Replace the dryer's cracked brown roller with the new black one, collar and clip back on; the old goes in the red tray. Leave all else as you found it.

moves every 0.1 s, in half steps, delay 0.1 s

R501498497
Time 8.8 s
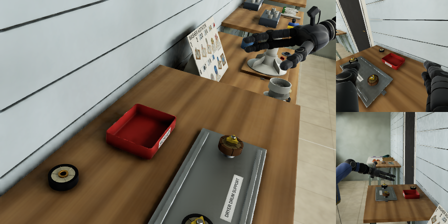C533 R580570446411535472473508596152t500408677i515590678m485590678e749590495

R501496497
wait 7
R500498496t500501500i500499500m500499500
R498500492499504498500t500509500i500491500m500491500
R496502488497508495500t500512500i500488500m500488500
R494506483495514489500t500511499i500489499m500489499
R491510478492518484500t500508499i500490499m500490499
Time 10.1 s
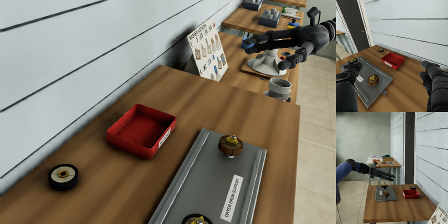C533 R579571445411536474476510597143t500416677i515582679m485582679e747589495

R488514472489522479500t500507500i500489500m500489500
R486516471488526477500t500506500i500488500m500488500
R485516470488528477500t500506500i500488500m500488500
R486516469490528476500t500507500i500488500m500488500
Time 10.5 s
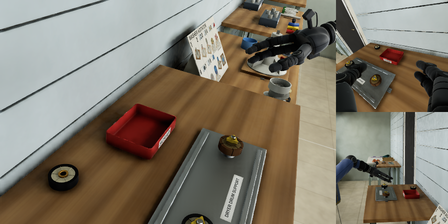C533 R577575440413548485495521598117t500427677i515566678m485566678e732583497

R487516471490528476500t500508500i500488500m500488500
R487516471490528476500t500508500i500488500m500488500e427436497
R487514471488528477500t500509500i500488498m500488498e435420490
R487512471488528477500t500509500i500488493m500488493e439412486
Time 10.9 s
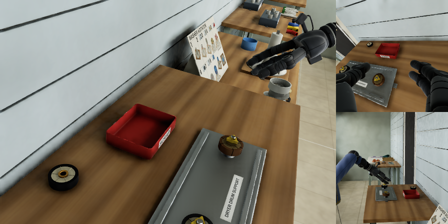C533 R574579435419559496515528595096t500435677i515554678m485554678e719575497

R486514471488526477500t500510500i500488488m500488488e439414482
R486516471490526476500t500510500i500487485m500487485e439412477
R487516471490528476500t500510499i500489489m500489489e439410473
R487516471488528477500t500512491i500491494m500491494e441414467
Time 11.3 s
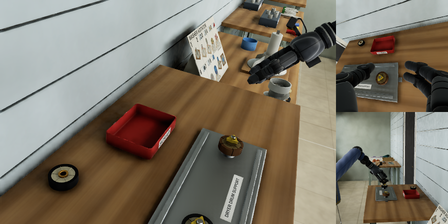C533 R571583430430571504538532587068t500447677i515537666m485537666e705556494

R486514471488528477500t500512486i500498498m500498498e444418465
R486516471488528477500t500511484i500497499m500497499e445422463
R486516471488528477500t500510490e446424460
R486516471488526477500t500508495e450428458
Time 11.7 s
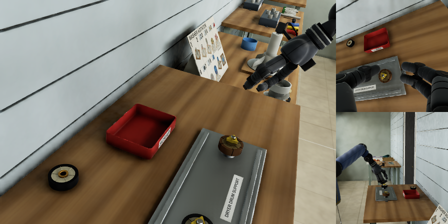C533 R569587425443582510559532574045t500462664i515530660m485530660e693538487

R486516471488526477500t500500504i500496499m500496499e451432456
R485516474488526477500t500494503i500499500m500499500e452438455
R485516474488528477500t500499499e451442453
R485516474488528477500t500502497e453446452
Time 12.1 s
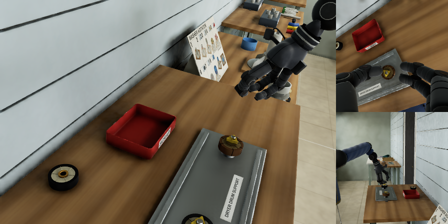C533 R566591420460591512577527558039t500466662i515527660m485527660e682523477

R484516472488526477500t500504497i500501500m500501500e455448451
R485516474489526479500e455454451
R486516473489526479500t500503499e456460453
R487516475487526479500e456466453
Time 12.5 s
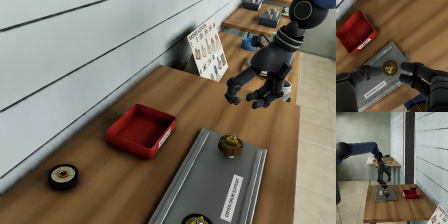C533 R563596415477597510590517540037t500468659i515528660m485528660e672511466

R486518478486528478500t500502500e457470455
R487522479487526479500e458476456
R488530481491520482500e463482463
R491536482494514488500e471486470
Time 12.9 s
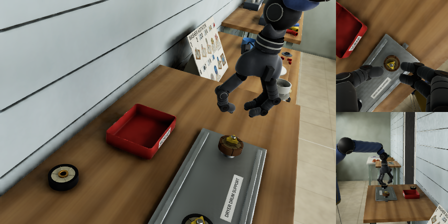C533 R560600410494600503598505520035t500470658i515528660m485528660e663504456

R494534488496508493500e484486477
R498530492e494484483
R501518497e501490493
hold
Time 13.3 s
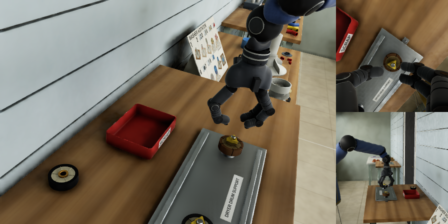C533 R559608408501600500599499513035t500470658i515528660m485528660e658500450

R501498497
hold
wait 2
R500496496
hold
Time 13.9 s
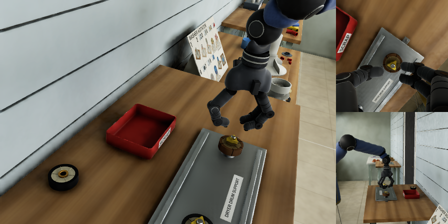C533 R559609408500600500599500514035t500470658i515528660m485528660e659499450

R500496496
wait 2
R502510495
R504526494500502500500
R504542494
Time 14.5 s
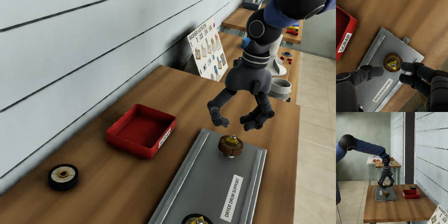C533 R559609408500600500599500514035t500470658i515528660m485528660e658499450

R504548494
R502542495
R500530496
R501522497
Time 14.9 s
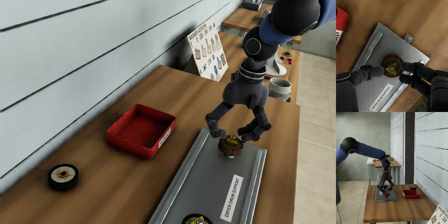C533 R560618407500600500599500513035t500470658i515528660m485528660e656505452

R501516497
R501508497
hold
Ri500500501
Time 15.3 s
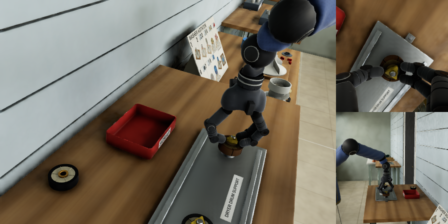C533 R559622407500600500599500513035t500470658i515528659m485528659e655507453

Rm500500501
hold
R503500496t500500501
R504500494t500504501i500497501m500497501
Rt500505500i500496500m500495500
R502500495i500495500
Rt500504500i500495500m500495500e502498499
Rt500498500i500495500m500501500
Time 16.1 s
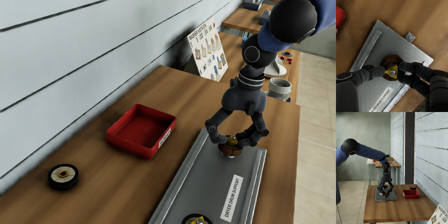C533 R560622406500600500599500513028t500474659i515524660m485524660e655507453

Ri500495500
Rt500499500i500501500m500500501
Rt500508497i500496498m500493498
Rt500516493i500490495m500487495
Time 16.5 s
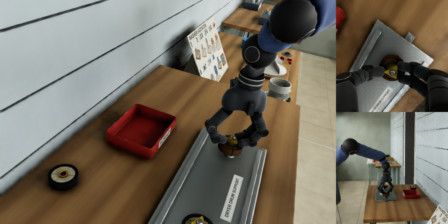C533 R560622407500600500599500513027t500473658i515520660m485523660e655506453

Rt500520489i500484492m500484492
Rt500518490
Rt500519490i500483492m500485493
Rt500519491
hold
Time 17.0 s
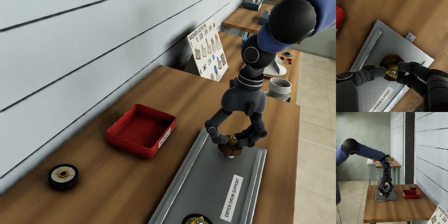C533 R560622406500600500599500513020t500477657i515519659m485519658e655506453

Rt500519490
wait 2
R504492498
R504488498
R503482496
R503478496
R501478497
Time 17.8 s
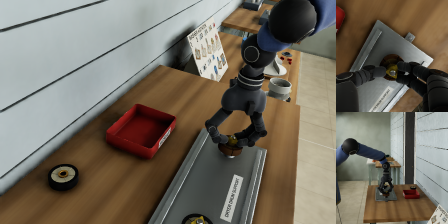C533 R560621406501600500599499513020t500477658i515519660m485519659e655505453

Rt500517490i500485492m500487493
Rt500519489i500484491m500485492
hold
R502498499
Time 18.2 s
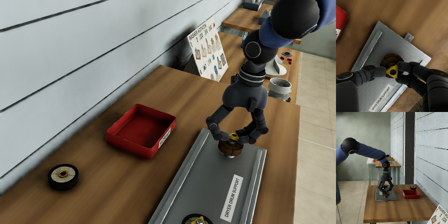C533 R560619406500600500599500513020t500477658i515519660m485519659e656505453

R502500499t500519490
R502504499t500514493i500487494m500489495
R501506497t500505498i500495499m500496499
R501506497t500499500i500501500m500501500
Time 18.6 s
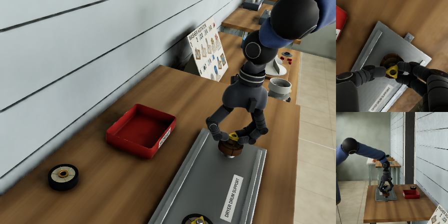C533 R560620406500600500599500513020t500476658i515519660m485519659e656505453

Rt500498500i500502500m500502500
R501500497501494502500t500497499i500503499m500503499
R501498497501462502500t500497500i500504500m500504500e504490494
R501498497500426500500t500494501i500507500m500507500
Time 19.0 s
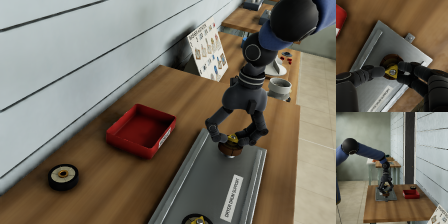C533 R560621407500600500599500517026t500473658i515522660m485521660e655506453

R500496496500406500500t500496500
R501498497500404500500t500499500e504478482
R501496497500404500500
R502498499500410500500
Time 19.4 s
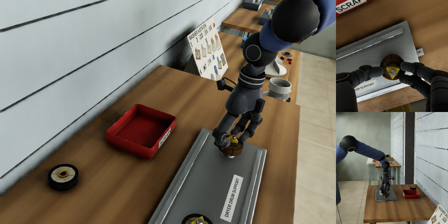C533 R560621406500600500568500573036t500469658i515528660m485528660e656501449

R499496498500442500500
R499498498500476500500
hold
hold
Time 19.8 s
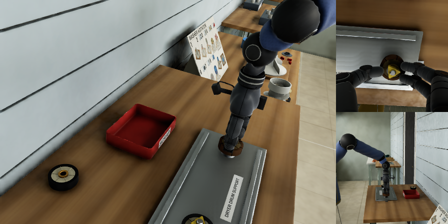C533 R560621407500600500538500592036t500470658i515528660m485528660e657498447

R503500496
R504502498t500506500i500496500m500496500
R502502499t500507500i500495500m500495500
R501500497i500495500
Ri500495500m500495500
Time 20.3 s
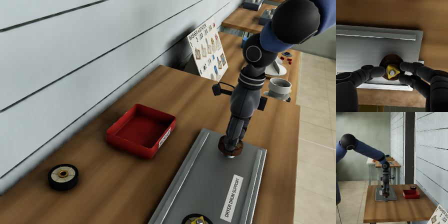C533 R560622407500600500538500592029t500474658i515526660m485525660e657498447

Ri500495500m500495500
Rt500502500i500496500
Rt500503500i500497500
Rt500501499i500498499m500499499
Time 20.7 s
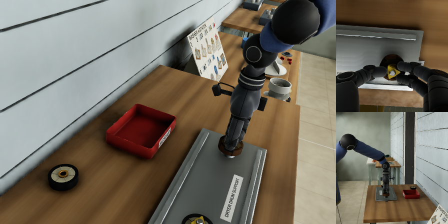C533 R560622406500600500538500592020t500477658i515520660m485520660e657498447

Rm500499499
Rt500502499i500496499m500497500
Ri500497499m500498500
hold
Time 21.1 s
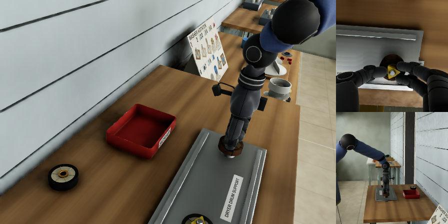C533 R560622406500600500538500592019t500477658i515519660m485519659e657498447

Rt500503499i500497499m500498499
hold
R501494497
R501488497
R499480498
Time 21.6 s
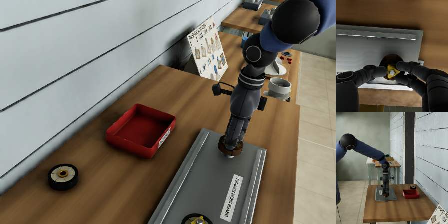C533 R560621406500600500538500592018t500478658i515519660m485518660e657498447

R499476498t500504499i500497499m500498499
R501472497m500497499
R500468496t500505498i500496499
R498468492m500497499e505484488
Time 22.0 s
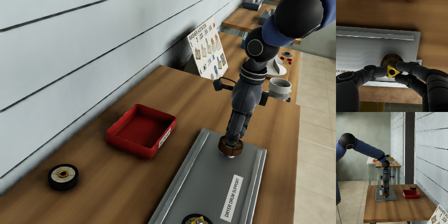C533 R560617407500600500538500592017t500478659i515518660m485517659e658496446

R496472488t500504498
R494482479t500503498i500498499m500498500
R487490466m500499500
R480496447t500502499i500498500
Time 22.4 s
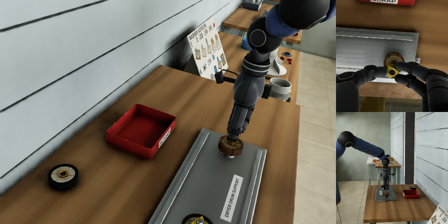C533 R559612405500600500538500592017t500478659i515518660m485517660e659493444

R471498429
R463504409i500499500
R460514399e433510451
R466542410t500501499m500499500e433524460
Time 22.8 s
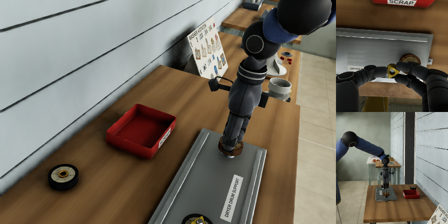C533 R553612391500600500538500592017t500478659i515518661m485517660e650493437

R473566433m500500501e437538478
R486574463
R495562485
R500544496m500500499
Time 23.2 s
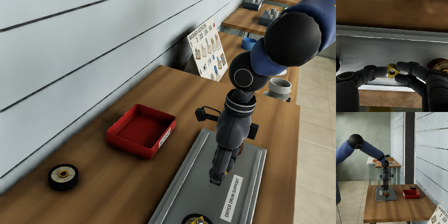C533 R547624377501600501538499592017t500478659i515518661m485517661e637499430

R501526497
R501512497t500501500i500499500m500499500
Rt500499500i500501500m500501501
R502500499t500497500i500502500m500502500
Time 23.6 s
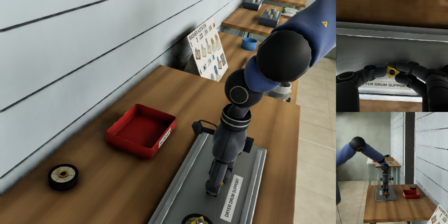C533 R547631377500600500538500592017t500478659i515518661m485518660e634503432

Rt500496500i500504500m500504500
Rt500495500i500505500m500505500
Ri500508500m500508500
Rm500508500
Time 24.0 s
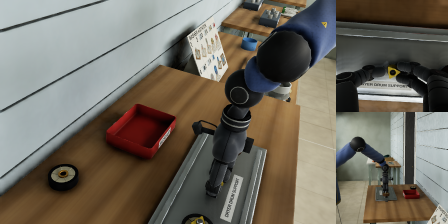C533 R547631377500600500538500592024t500474659i515521661m485521661e634503432

Ri500505499m500506499
Ri500503499m500504499
Rt500501500i500500499m500500499
Rt500501500i500498500m500498500
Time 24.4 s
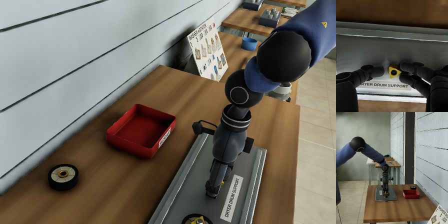C533 R547631377500600500538500592032t500473659i515527659m485528660e634503432

hold
Rm500498501
hold
R501496497t500495500i500505500m500504500
R501482497t500489504i500513508m500514508
R501464497501500502500t500485513i500519518m500520518
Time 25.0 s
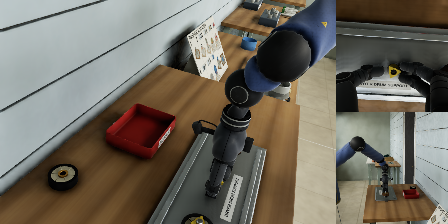C533 R547631377500600500538500592035t500471659i515528660m485528660e634503432

R501438497505500511500t500478517i500517515m500517514
R504422500512498519500
R510420511516498528500i500507503m500507503
R515434521519496533500m500505502e569446503
